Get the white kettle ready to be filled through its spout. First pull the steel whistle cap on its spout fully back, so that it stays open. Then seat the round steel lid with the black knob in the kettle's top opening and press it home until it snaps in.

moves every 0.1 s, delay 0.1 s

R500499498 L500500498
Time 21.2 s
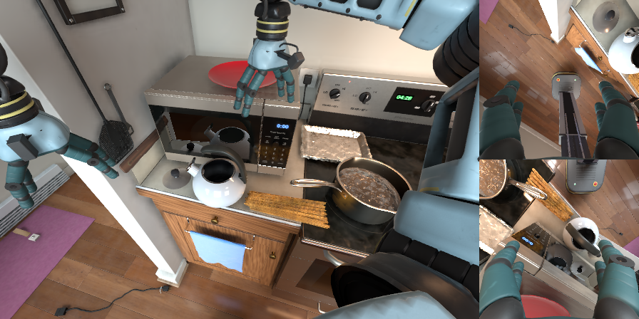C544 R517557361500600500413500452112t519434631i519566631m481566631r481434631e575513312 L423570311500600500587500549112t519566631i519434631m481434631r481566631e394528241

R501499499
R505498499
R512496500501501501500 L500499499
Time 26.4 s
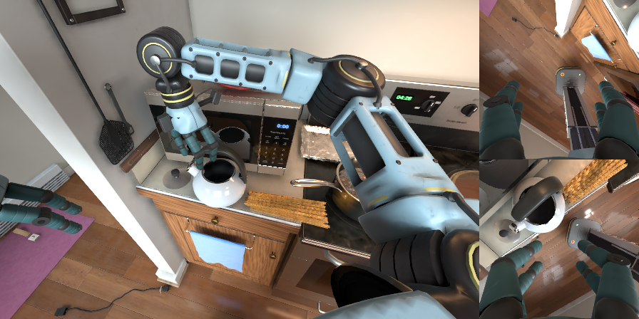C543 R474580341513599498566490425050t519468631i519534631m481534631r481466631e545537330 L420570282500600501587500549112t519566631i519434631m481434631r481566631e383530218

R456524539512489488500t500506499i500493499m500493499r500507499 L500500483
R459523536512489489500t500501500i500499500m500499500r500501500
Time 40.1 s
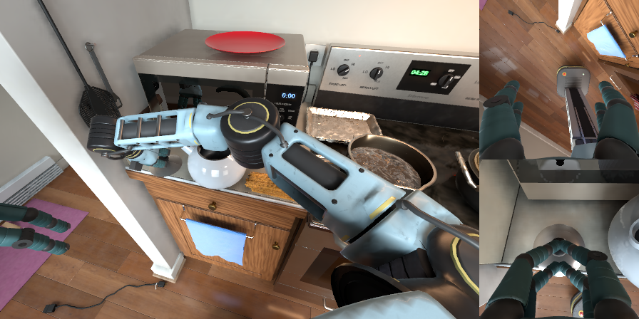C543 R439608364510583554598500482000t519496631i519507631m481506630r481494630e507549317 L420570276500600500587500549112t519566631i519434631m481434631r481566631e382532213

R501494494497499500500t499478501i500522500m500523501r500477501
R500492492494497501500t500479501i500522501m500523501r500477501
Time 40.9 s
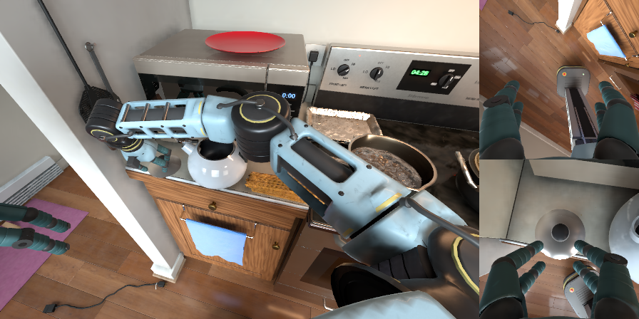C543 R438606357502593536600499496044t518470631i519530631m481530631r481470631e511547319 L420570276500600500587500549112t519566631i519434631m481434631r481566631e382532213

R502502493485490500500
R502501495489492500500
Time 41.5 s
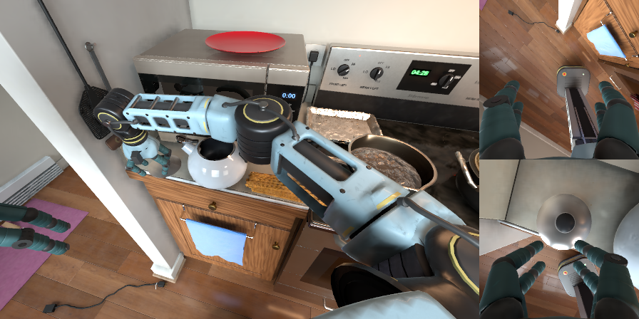C543 R438607355498598519600500508044t518470631i519530631m481530631r481470631e512549320 L420570276500600500587500549112t519566631i519434631m481434631r481566631e382532213

hold
R503501503499497500500
R506503506499494500500
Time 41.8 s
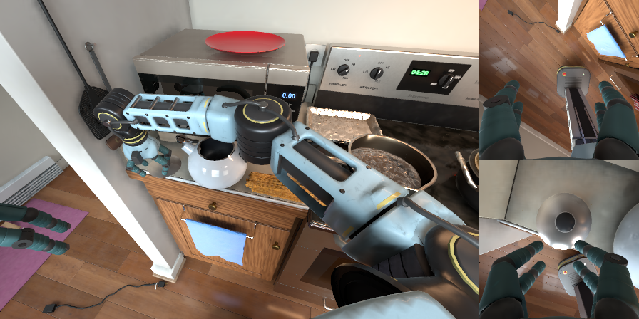C543 R438607354499598519600500508044t518470631i519530631m481530631r481470631e512549320 L420570276500600500587500549112t519566631i519434631m481434631r481566631e382532213

R509507511497489500500
R511509514496486500500
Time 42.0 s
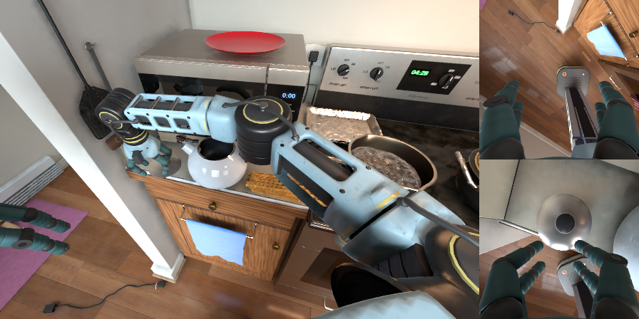C543 R438607355498598518599500511044t518470631i519530631m481530631r481470631e512550320 L420570276500600500587500549112t519566631i519434631m481434631r481566631e382532213

R510510515496487500500
R507509515497490500500
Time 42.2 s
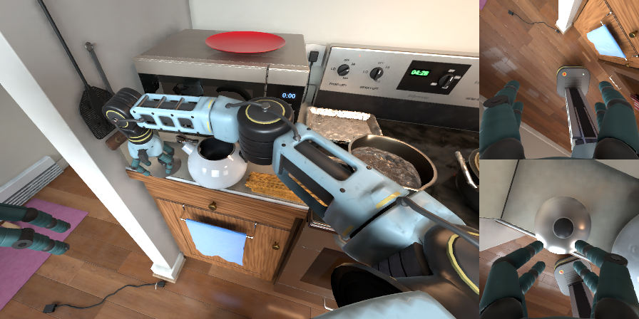C543 R439609357497599516598500518044t518470631i519530631m481530631r481470631e513551321 L420570276500600500587500549112t519566631i519434631m481434631r481566631e382532213

R504509513499494500500
R501507510
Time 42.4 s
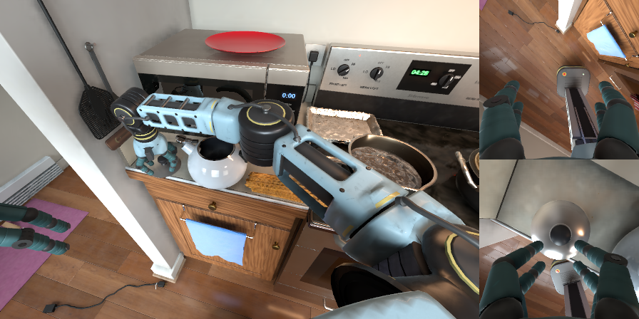C543 R441610360496599514597500524044t518470631i519530631m481530631r481470631e513552321 L420570276500600500587500549112t519566631i519434631m481434631r481566631e382532212

R501504506
hold
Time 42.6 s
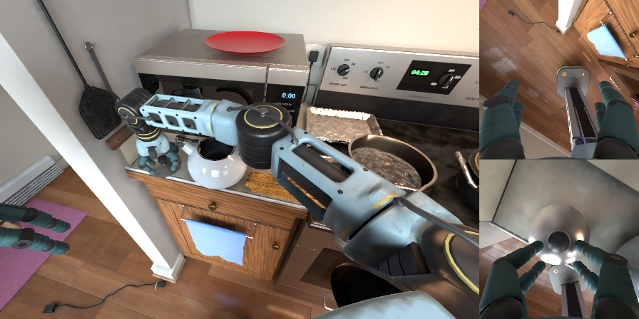C543 R441612362496599513596500527044t518470631i519530631m481530631r481470631e512553320 L420570276500600500587500549112t519566631i519434631m481434631r481566631e382532212

hold
R502500499500500500500
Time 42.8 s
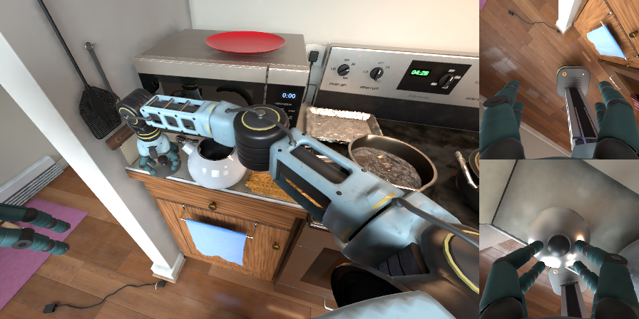C543 R441612363496599513596500527044t518470631i519530631m481530631r481470631e511553320 L420570276500600500587500549112t519566631i519434631m481434631r481566631e382532212

hold
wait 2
Rt500512500i500488500m500487500r500512500
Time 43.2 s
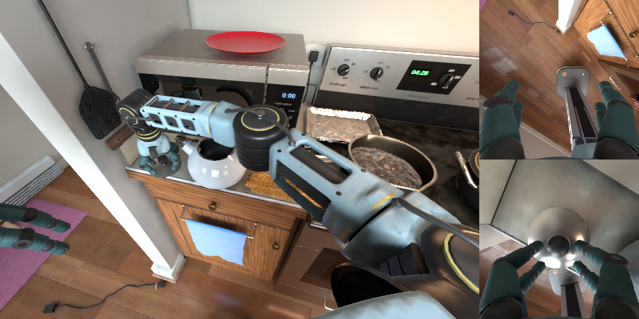C543 R441612363496599513596500527044t518470631i519530631m481530631r481470631e511553320 L420570276500600500587500549112t519566631i519434631m481434631r481566631e382532212

hold
Rt500512500i500488500m500487500r500513500
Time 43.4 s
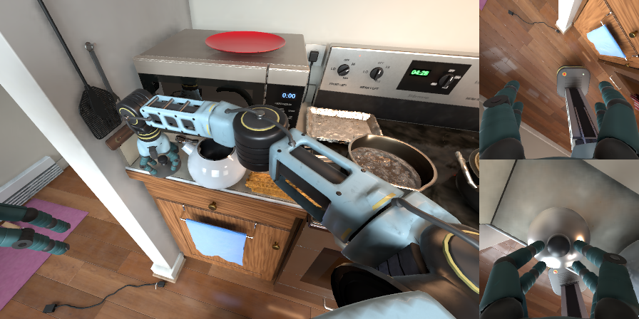C543 R441613363496599513596500527035t518475631i519526631m481526632r481474632e511553320 L420570276500600500587500549112t519566631i519434631m481434631r481566631e382532212

Rt500501500i500497499m500497499r500503499
Rt500503499i500493498m500494498r500506498
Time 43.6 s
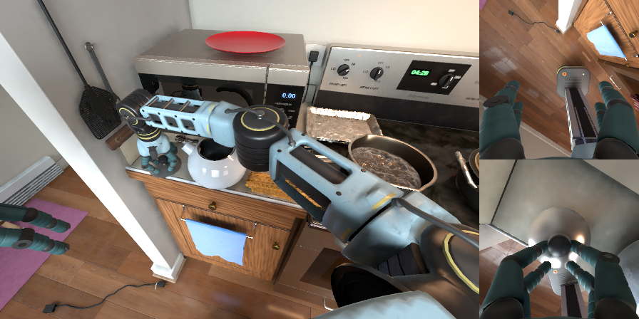C543 R441613363496599513596500527024t518480631i519521632m481518632r481481631e511553320 L420570276500600500587500549112t519566631i519434631m481434631r481566631e382532212

Rt500506497i500488496m500490496r500509496
R501496499t500508497r500510496
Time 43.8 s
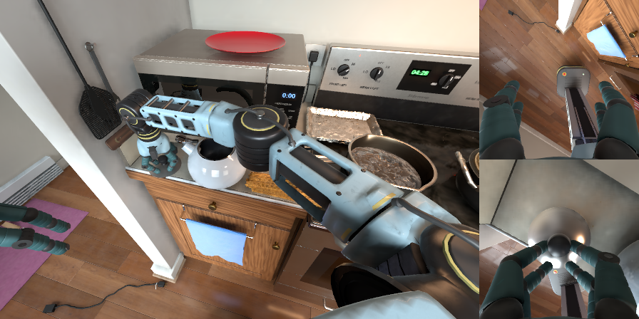C543 R441613363496599513596500527024t518480631i519520631m481517631r481483630e511553320 L420570276500600500587500549112t519566631i519434631m481434631r481566631e382532212

R501491498t500509497i500488496m500491497r500509497
R499482495500497500500t500508498
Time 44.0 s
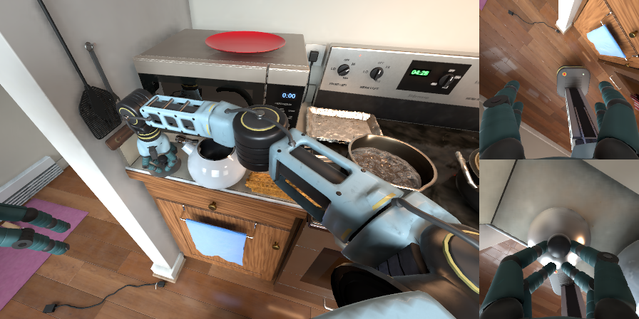C543 R441612363496599513596500527020t518482630i519518631m481510628r481489628e511553320 L420570276500600500587500549112t519566631i519434631m481434631r481566631e382532212

R497473492500493500500
R497462490500487500500t500507498i500488496m500497499r500503499
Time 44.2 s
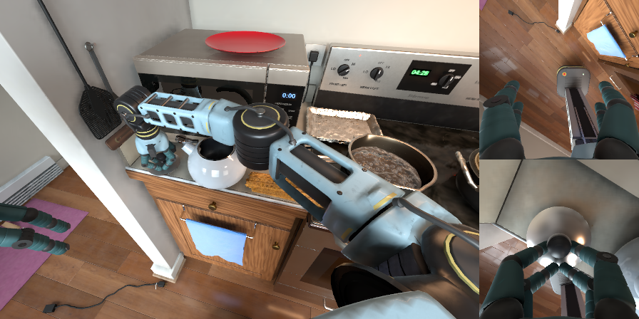C544 R440609362496599513596500528018t518483630i519517630m481507627r481492627e511552320 L420570276500600500587500549112t519566631i519434631m481434631r481566631e382532212

R498451490500482500500
R500442493500478500500
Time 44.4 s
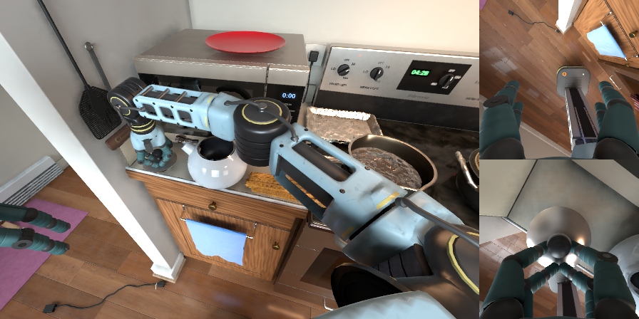C543 R439603361495599513594500535018t518483630i519517630m481507627r481493627e511550320 L420570276500600500587500549112t519566631i519434631m481434631r481566631e382532212

R503438496500475500500t500508498
R507441499500475500500
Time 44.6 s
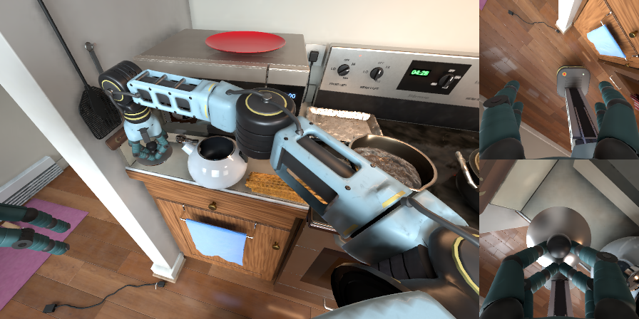C543 R439594360494599512589500547018t518483630i519517630m481507627r481493627e512546320 L420570276500600500587500549112t519566631i519434631m481434631r481566631e382532212

R510450501500476500500
R515465504500476500500
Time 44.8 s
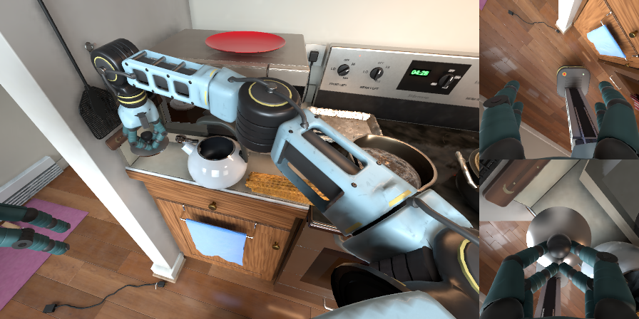C543 R439585360492599511581500559018t518484630i519517630m481507627r481493627e512541319 L420570276500600500587500549112t519566631i519434631m481434631r481566631e382532213

R521480506500474500500
R528492509500471500500
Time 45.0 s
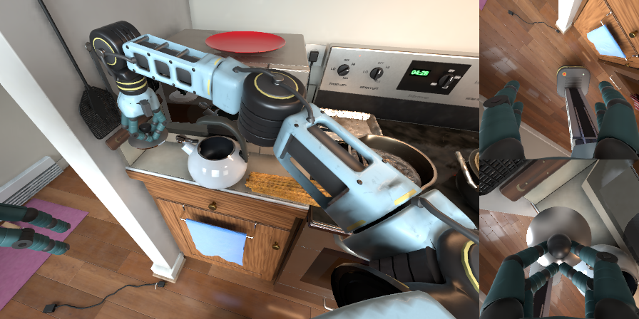C543 R441579360490599510572500569018t518484630i519517630m481507627r481493627e513539319 L420570276500600500587500549112t519566631i519434631m481434631r481566631e382532213

R535499512500467500500
R538503513500465500500
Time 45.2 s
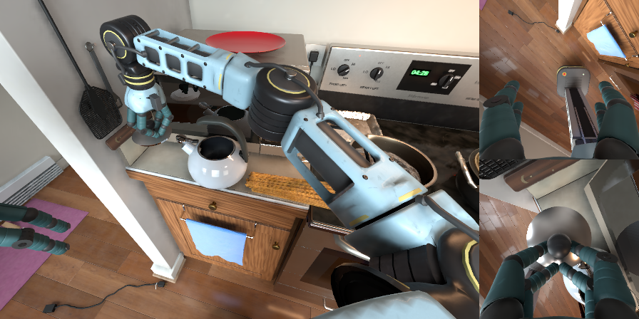C543 R446578362489599509560500580018t518484630i519517630m481507627r481493627e518538322 L420570276500600500587500549112t519566631i519434631m481434631r481566631e382532213

R537503512500465500500
R532503510500470500500
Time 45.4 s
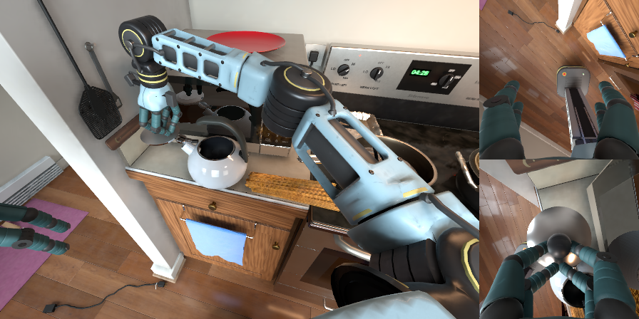C544 R451578364487599506543500590018t518484630i519517630m481507627r481493627e524539325 L420570276500600500587500549112t519566631i519434631m481434631r481566631e382532212

R524502507500477500500
R515501504499486500500
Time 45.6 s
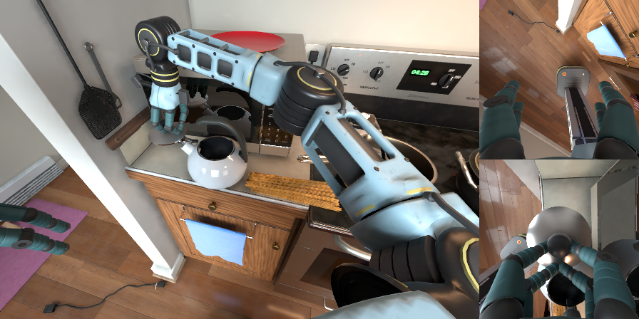C544 R456579365486599504527500596018t518484630i519517630m481507627r481493627e529539327 L420570276500600500587500549112t519566631i519434631m481434631r481566631e382532212

hold
R504500500
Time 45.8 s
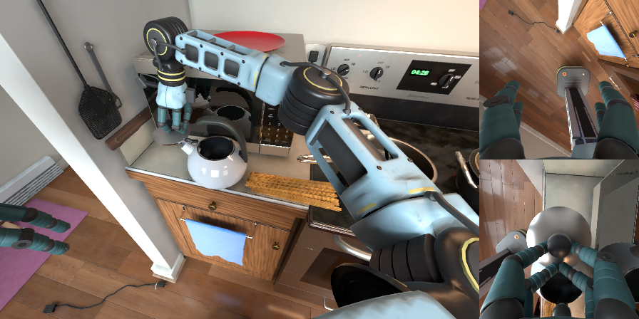C544 R458579366486599503519500598018t518484630i519517630m481507627r481493627e532540328 L420570276500600500587500549112t519566631i519434631m481434631r481566631e382532212

R502500499500499500500
hold
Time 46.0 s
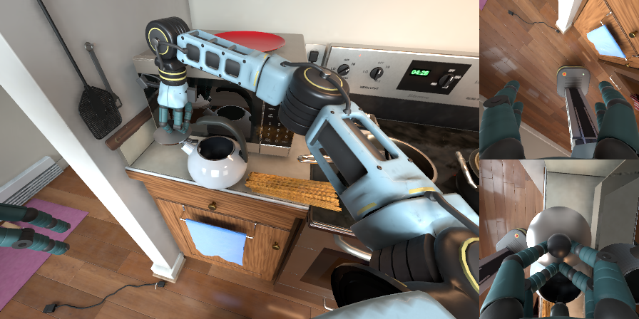C544 R459579366486599502518500598018t518484630i519517630m481507627r481493627e532540328 L420570276500600500587500549112t519566631i519434631m481434631r481566631e382532212

hold
R507500498
R514501497
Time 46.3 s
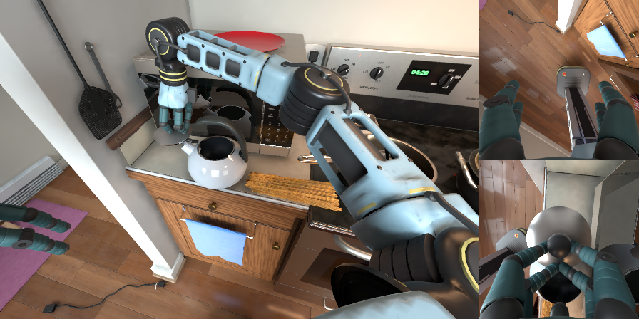C543 R459579366486599502518500598018t518484630i519517630m481507627r481493627e533540328 L420570276500600500587500549112t519566631i519434631m481434631r481566631e382532212

R524501495
R532502494500499500500
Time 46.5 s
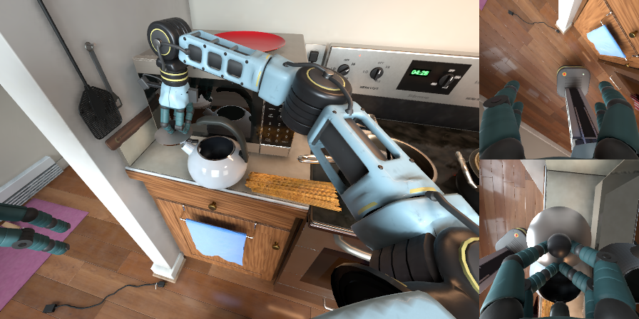C543 R460580366486599502518500598018t518484630i519517630m481507627r481493627e535540329 L420570276500600500587500549112t519566631i519434631m481434631r481566631e382532212

R536501493
R537501493
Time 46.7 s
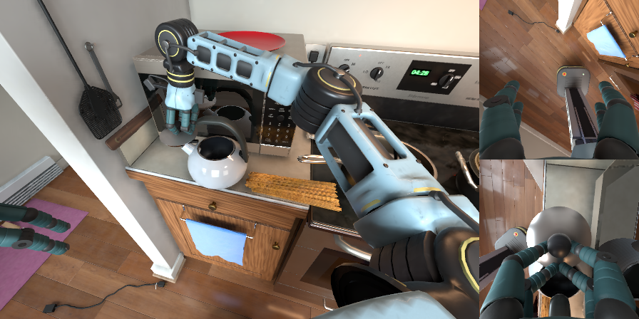C544 R465580365486599503518500598018t518484630i519517630m481507627r481493627e540541330 L420570276500600500587500549112t519566631i519434631m481434631r481566631e382532212

R536500493
R536500493
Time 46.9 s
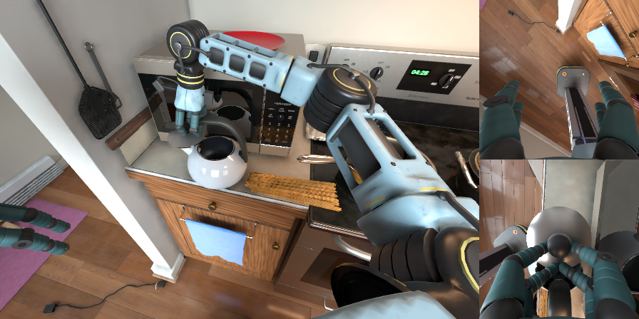C544 R470580364486599503517500599018t518484630i519517630m481507627r481493627e546541331 L420570276500600500587500549112t519566631i519434631m481434631r481566631e382532212

R534501494
R533502494
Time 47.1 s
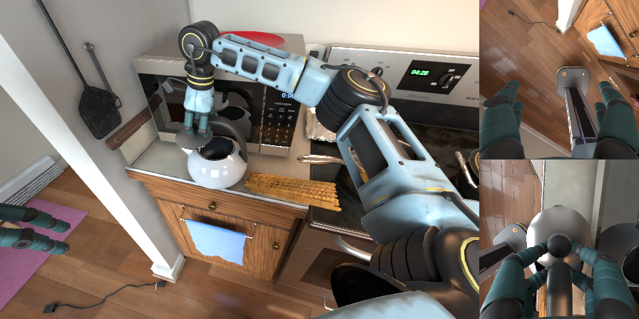C543 R476580363486599503517500599018t518484630i519517630m481507627r481493627e552542331 L420570276500600500587500549112t519566631i519434631m481434631r481566631e382532212

R531503494
R530504494
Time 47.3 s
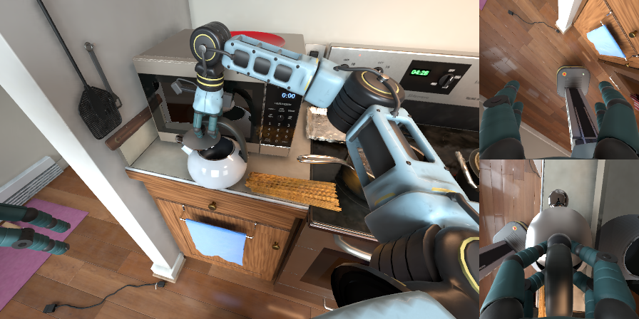C543 R481581362486599503517500599018t518484630i519517630m481507627r481493627e558543330 L420570276500600500587500549112t519566631i519434631m481434631r481566631e382532212

R526506495
R521508496
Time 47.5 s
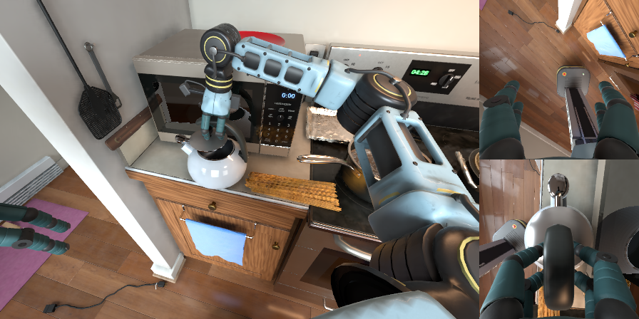C543 R486581362486599503517500599018t518484630i519517630m481507627r481493627e563544330 L420570276500600500587500549112t519566631i519434631m481434631r481566631e382532212

R512511497
R505513498
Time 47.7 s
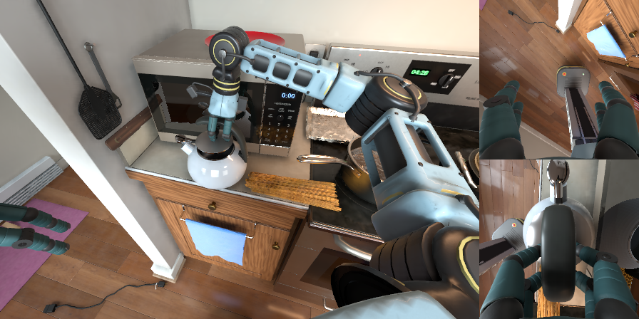C543 R490583361486599503517500599018t518484630i519517630m481507627r481493627e566544329 L420570276500600500587500549112t519566631i519434631m481434631r481566631e381532212

R499511499
R495507500
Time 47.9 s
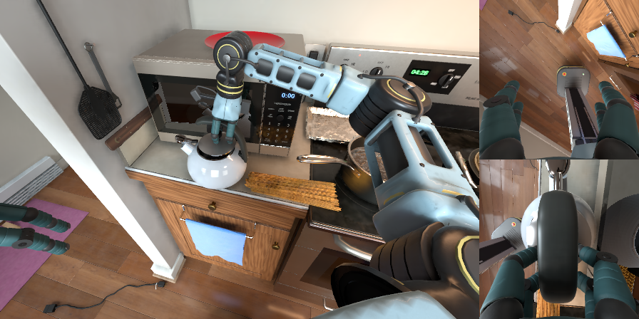C543 R491585361486599502517500599018t518484630i519517630m481507627r481493627e567545329 L420570276500600500587500549112t519566631i519434631m481434631r481566631e381532213

hold
R497501499
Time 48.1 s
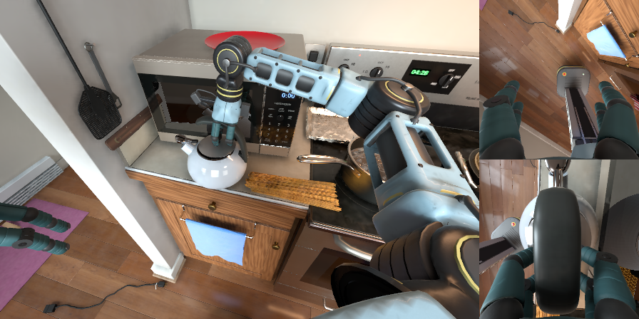C544 R490586361486599502517500599018t518484630i519517630m481507627r481493627e567546329 L420570276500600500587500549112t519566631i519434631m481434631r481566631e381532212

hold
hold
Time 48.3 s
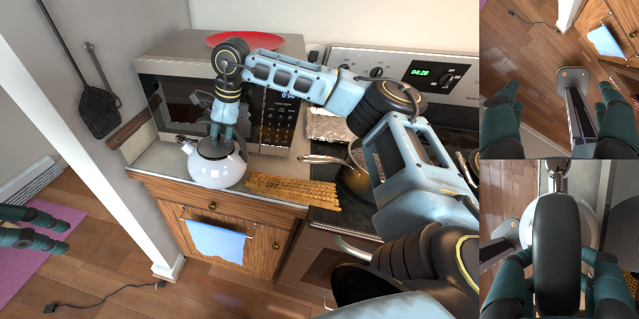C544 R490587361486599502517500599018t518484630i519517630m481507627r481493627e567546329 L420570276500600500587500549112t519566631i519434631m481434631r481566631e382532212

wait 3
R500499499
R499499499
hold
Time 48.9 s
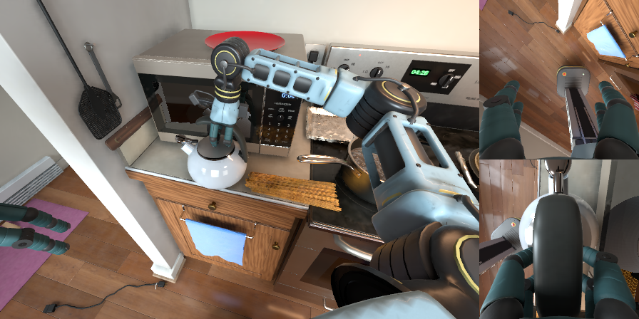C543 R490587361486599502517500599018t518484630i519517630m481507627r481493627e566546329 L420570276500600500587500549112t519566631i519434631m481434631r481566631e382532212

hold
hold
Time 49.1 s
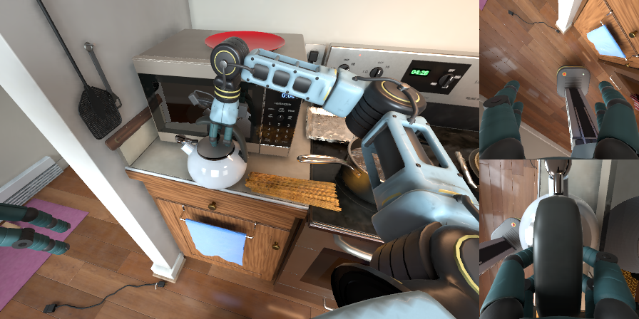C543 R489587361486599502517500599018t518484630i519517630m481507627r481493627e566546329 L420570276500600500587500549112t519566631i519434631m481434631r481566631e382532212

hold
R501499499
